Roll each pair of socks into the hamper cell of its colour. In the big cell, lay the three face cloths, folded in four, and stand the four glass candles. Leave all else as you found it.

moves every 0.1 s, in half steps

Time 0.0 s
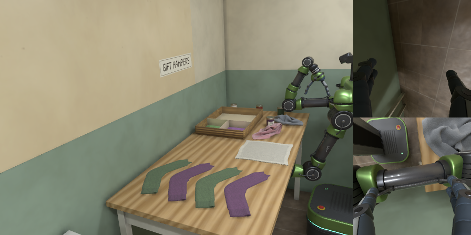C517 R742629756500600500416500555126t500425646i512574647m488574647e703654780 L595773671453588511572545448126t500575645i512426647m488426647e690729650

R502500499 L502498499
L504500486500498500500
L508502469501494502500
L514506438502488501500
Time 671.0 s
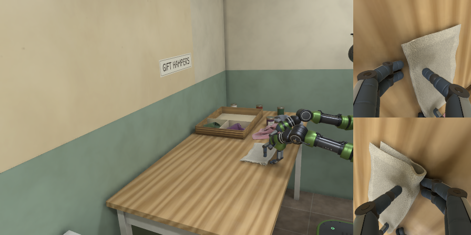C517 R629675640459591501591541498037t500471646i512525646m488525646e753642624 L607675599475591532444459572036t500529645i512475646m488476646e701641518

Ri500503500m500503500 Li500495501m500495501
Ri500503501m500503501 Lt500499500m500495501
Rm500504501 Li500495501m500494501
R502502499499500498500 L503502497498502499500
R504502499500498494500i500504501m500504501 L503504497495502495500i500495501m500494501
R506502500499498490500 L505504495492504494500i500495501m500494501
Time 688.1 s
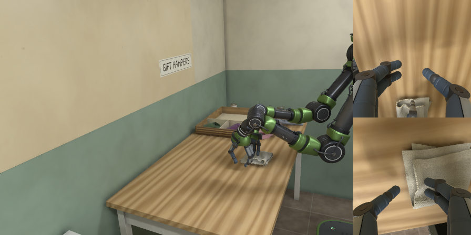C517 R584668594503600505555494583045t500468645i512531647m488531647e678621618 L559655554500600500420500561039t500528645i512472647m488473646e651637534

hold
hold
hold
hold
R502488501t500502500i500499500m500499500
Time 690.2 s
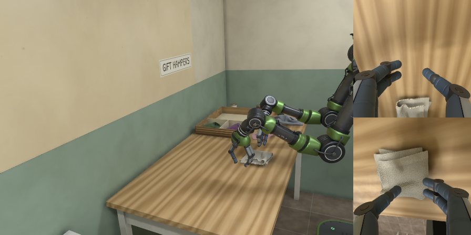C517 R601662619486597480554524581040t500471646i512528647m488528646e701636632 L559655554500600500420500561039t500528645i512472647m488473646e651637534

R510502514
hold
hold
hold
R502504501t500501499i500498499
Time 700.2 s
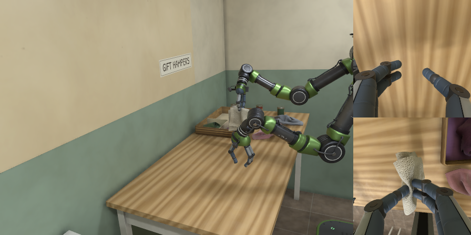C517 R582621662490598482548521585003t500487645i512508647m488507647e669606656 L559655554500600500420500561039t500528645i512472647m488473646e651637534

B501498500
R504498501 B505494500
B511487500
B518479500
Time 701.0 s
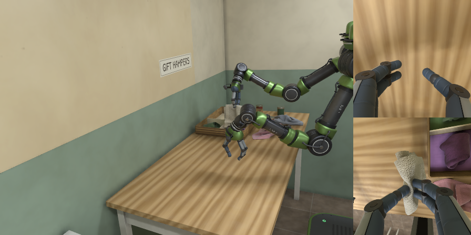C517 R578621684490598482548521585003t500487645i512508647m488507647e664606678 L555655576500600500420500561039t500528645i512472647m488473646e646637556

B539453501
R502498499 B542450500
B543448500
B544448500
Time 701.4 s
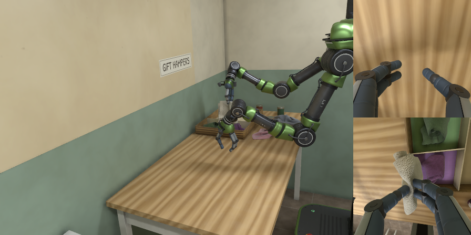C517 R572621711490598482548521585003t500487645i512508647m488507647e659606706 L549655603500600500420500560039t500528645i512472647m488473646e641637583

B543448500
B542449500
B540451501
B538455501
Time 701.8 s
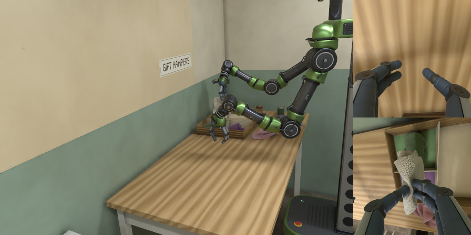C517 R566621740490598482548521585003t500487645i512508647m488507647e653606734 L544655632500600500420500560039t500528645i512472647m488473646e635637611

B534459500
B530464500
B525470500
B520476500
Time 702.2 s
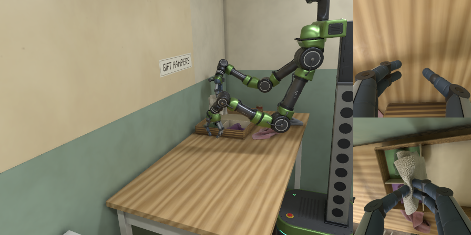C517 R562621761490598482548521585003t500487645i512508647m488507647e648606754 L539655652500600500420500560039t500528645i512472647m488473646e631637632

B514483500
B508491500
hold
hold
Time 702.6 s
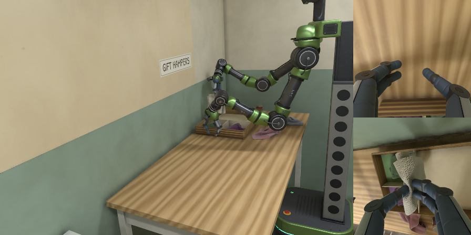C517 R560621767490598482548521585003t500487645i512508647m488507647e647606761 L538655659500600500420500560039t500528645i512472647m488473646e630637638

hold
hold
hold
hold
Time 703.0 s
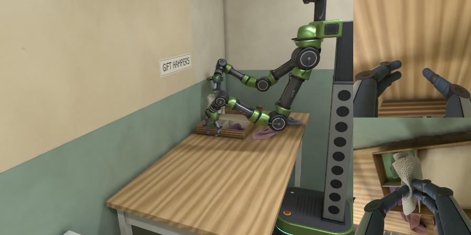C517 R560621766490598482548521586003t500487645i512508647m488507647e647606760 L538655658500600500420500560039t500528645i512472647m488473646e630637638

hold
hold
hold
hold
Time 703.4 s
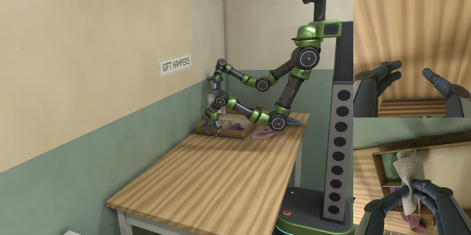C517 R560621766490598482548521586003t500487645i512508647m488507647e647606761 L538655658500600500420500560039t500528645i512472647m488473646e630637638

hold
hold
hold
hold
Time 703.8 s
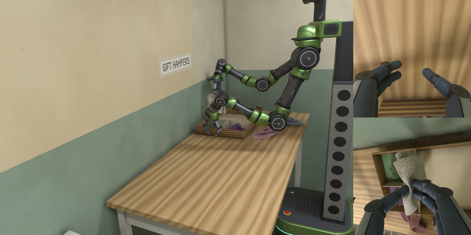C517 R560621766490598482548521586003t500487645i512508647m488507647e647606761 L538655658500600500420500560039t500528645i512472647m488473646e630637638

hold
hold
hold
hold
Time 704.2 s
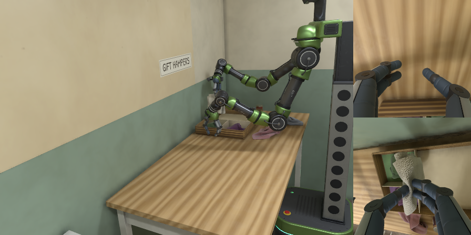C517 R560621766490598482548521586003t500487645i512508647m488507647e647606761 L538655658500600500420500560039t500528645i512472647m488473646e630637638

hold
hold
hold
hold
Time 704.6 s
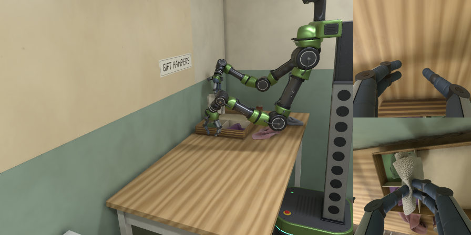C517 R560621766490598482548521586003t500487645i512508647m488507647e647606761 L538655658500600500420500560039t500528645i512472647m488473646e630637638

hold
hold
hold
hold
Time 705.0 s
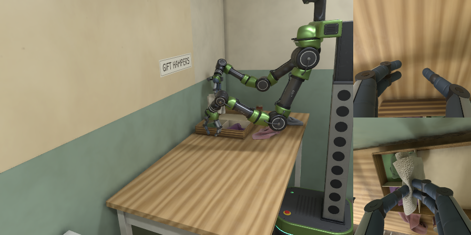C517 R560621766490598482548521586003t500487645i512508647m488507647e647606761 L538655658500600500420500560039t500528645i512472647m488473646e630637638

hold
hold
hold
hold
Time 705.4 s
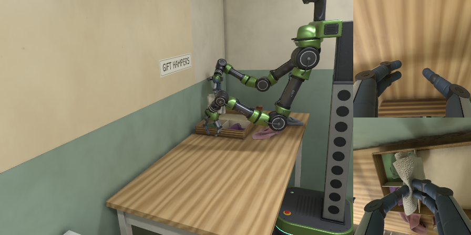C517 R560621766490598482548521586003t500487645i512508647m488507647e647606761 L538655658500600500420500560039t500528645i512472647m488473646e630637638

hold
hold
hold
hold
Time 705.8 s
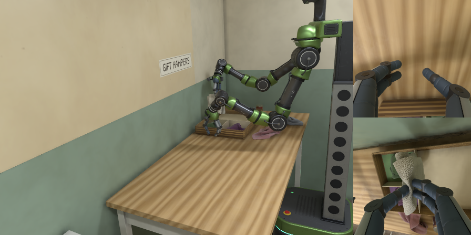C517 R560621766490598482548521586003t500487645i512508647m488507647e647606761 L538655658500600500420500560039t500528645i512472647m488473646e630637638

hold
hold
hold
hold
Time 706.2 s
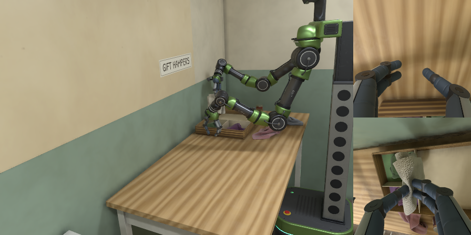C517 R560621766490598482548521586003t500487645i512508647m488507647e647606761 L538655658500600500420500560039t500528645i512472647m488473646e630637638

hold
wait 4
R507504502498500501500
R511510503496500501500
R518520505495500504500
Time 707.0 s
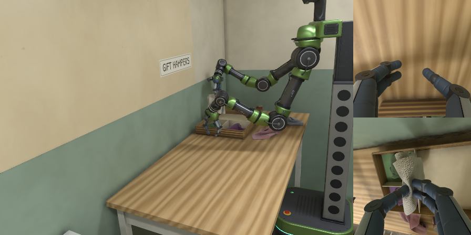C517 R561621766490598481548521585003t500487645i512508647m488507647e648607761 L538655658500600500420500560039t500528645i512472647m488473646e630637638

R521526507493500504500
R521534507493500504500
R518536505493500504500
R513540503493500504500
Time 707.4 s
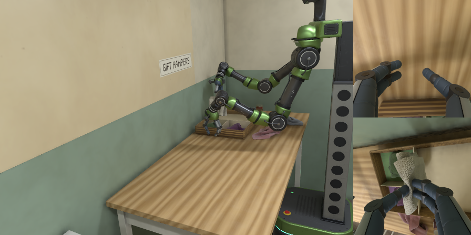C517 R563626767488597478547526584003t500487645i512508647m488507647e651611761 L538655658500600500420500560039t500528645i512472647m488473646e630637638

R509540502493500504500
R508542500493500504500
R506540500493500504500
R506542500493500504500
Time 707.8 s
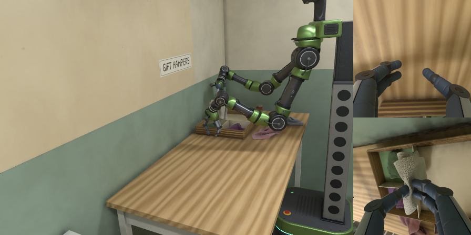C517 R564633767486595474547530583003t500487645i512507647m488507647e655614761 L538655658500600500420500560039t500528645i512472647m488473646e630637638

R506540500
R506534500495500504500
R506528500
R504518501497500503500
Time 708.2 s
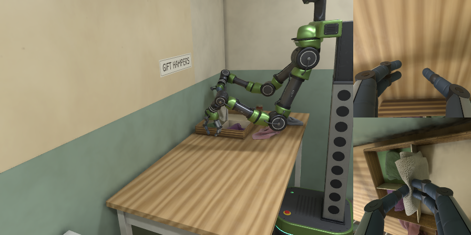C517 R565639767484594471546533582003t500487645i512507647m488507647e657616761 L538655658500600500420500560039t500528645i512472647m488473646e630637638

hold
hold
hold
hold
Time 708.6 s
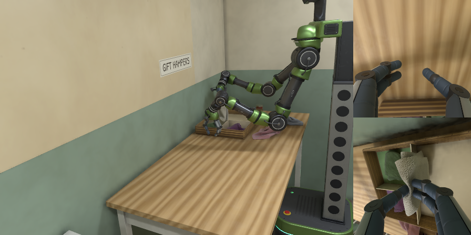C517 R565640767483594470546534582003t500487645i512507647m488507647e657617761 L538655658500600500420500560039t500528645i512472647m488473646e630637638

hold
hold
hold
hold
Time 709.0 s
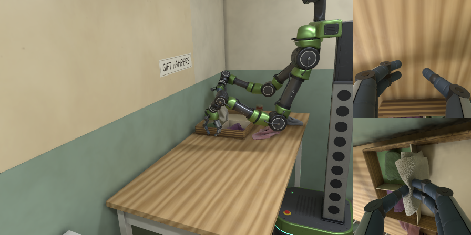C517 R565641767483594470546534582003t500487645i512507647m488507647e657617761 L538655658500600500420500560039t500528645i512472647m488473646e630637638

hold
hold
hold
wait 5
R505504503
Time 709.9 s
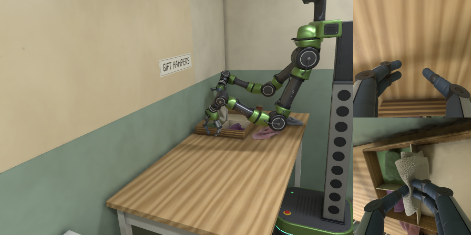C517 R565640767483594470546534582003t500487645i512507647m488507647e657617761 L538655658500600500420500560039t500528645i512472647m488473646e630637638

R507510509498500501500
R510520514496500501500
R514526521495500504500
R517530524495500504500
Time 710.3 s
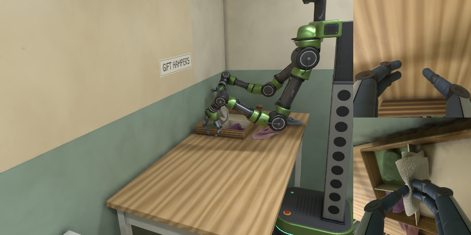C517 R566643769483593469546536582003t500487645i512507647m488507647e659617762 L538655658500600500420500560039t500528645i512472647m488473646e630637638

R518532526495500504500
R518532526495500504500
R516530529495500504500
R517530531
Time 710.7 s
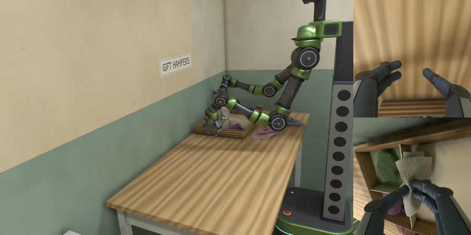C517 R568648773481592466545539580003t500486645i512507647m488507647e661618763 L538655658500600500420500560039t500528645i512472647m488473646e630637638

R519530530497500503500
R519530530495500504500
R519530530
R518530528495500504500
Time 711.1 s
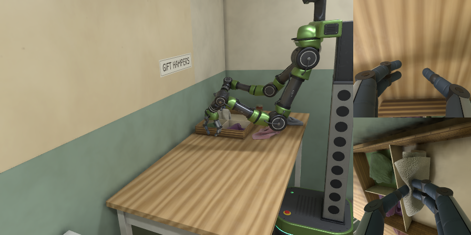C517 R571653778479591464544542579003t500486645i512507647m488506647e663619765 L538655658500600500420500560039t500528645i512472647m488473646e630637638

R519530530
R518530528495500504500
R518530528
R516530529495500504500
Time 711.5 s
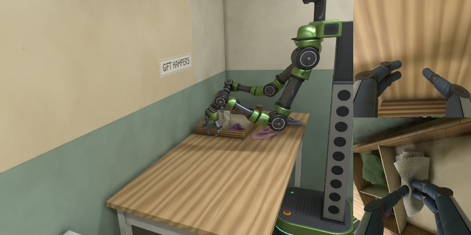C517 R573659783478590462544544578003t500486645i512507647m488506647e664619768 L538655658500600500420500560039t500528645i512472647m488473646e630637638

R516530529495500504500
R516530529495500504500
R519530530495500504500
R518530528495500504500
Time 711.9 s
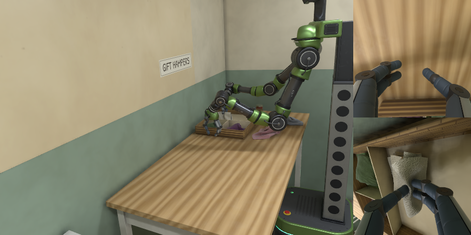C517 R576664787477588459543547577003t500486645i512507647m488506647e665618771 L538655658500600500420500560039t500528645i512472647m488473646e630637638

R518530528495500504500
R516532527
R515532525496500501500
R512528520496500501500
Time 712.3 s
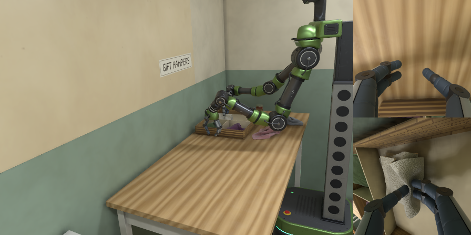C517 R578669791475587457542550576003t500486645i512507647m488506647e665616774 L538655658500600500420500560039t500528645i512472647m488473646e630637638

R511524516
hold
hold
hold
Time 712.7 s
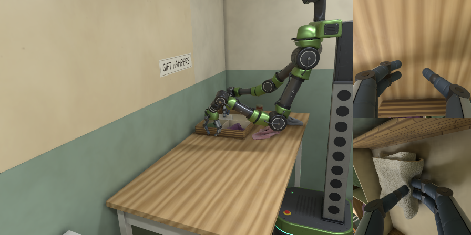C517 R579672794475586455542551575003t500486645i512507646m488506647e665614776 L538655658500600500420500560039t500528645i512472647m488473646e630637638

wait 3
R501500498
R501504496
R500506494
R498508492502500499500
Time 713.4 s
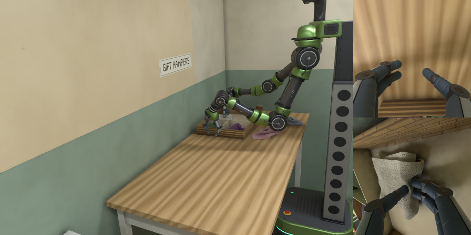C517 R579673793475586456542551575003t500486645i512507646m488506647e664614776 L538655658500600500420500560039t500528645i512472647m488473646e630637638

R498508492
R498508492
R500506494502500499500
hold
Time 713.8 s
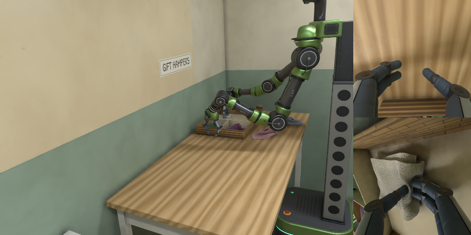C517 R578674793475587457542550576003t500486645i512507646m488506647e664613776 L538655658500600500420500560039t500528645i512472647m488473646e630637638

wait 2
Rt500516493m500487494
Rt500509496i500495497m500495497
Rt500496499i500510499m500510499
Rt500487500i500519500m500519500
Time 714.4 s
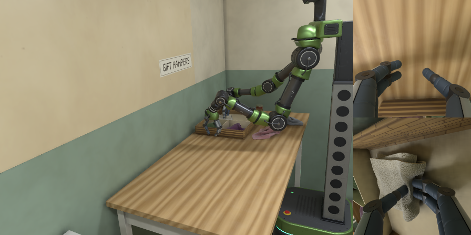C517 R578674792475587457542550576010t500484645i512511645m488510646e664614776 L538655658500600500420500560039t500528645i512472647m488473646e630637638

Rt500485501i500520501m500521501
Rt500486501i500519501m500520501
Rt500495500i500517501m500518501
Ri500515501m500517501
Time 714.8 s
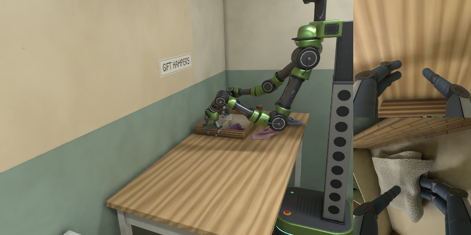C517 R578673792475587457542550576037t500470645i512524645m488523644e664614775 L538655658500600500420500560039t500528645i512472647m488473646e630637638

Rt500502500i500514502m500516502
Ri500513502m500515502
Ri500513503m500514503
R505508503503500497500m500514503
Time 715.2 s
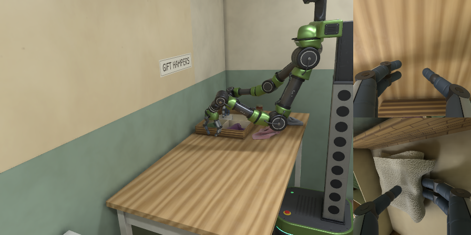C517 R578673792475587457542549576038t500472645i512527645m488526645e664614775 L538655658500600500420500560039t500528645i512472647m488473646e630637638

R507508504507500496500
R508508506510500493500i500512503m500514503
R508508506512500492500i500512503m500514503
R508508506514500492500i500512503
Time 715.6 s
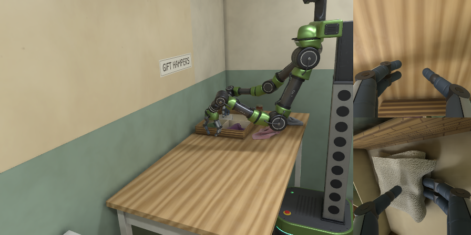C517 R578673793478590462543543579040t500472645i512529646m488528646e664615774 L538655658500600500420500560039t500528645i512472647m488473646e629637638

R510508507514500492500i500511503m500513503
R510508507514502492500m500512503
R510508506514502490500i500509503m500511503
R508506506514500490500i500508502
